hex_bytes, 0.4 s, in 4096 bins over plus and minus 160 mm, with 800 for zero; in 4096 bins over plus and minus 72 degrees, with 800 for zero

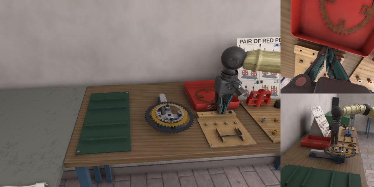R 342 519 676, 0 100 0, 100 0 7, 8. Camera 558, -1 55 84, 100 2 0

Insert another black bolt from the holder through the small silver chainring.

8047F3556800800800FFF
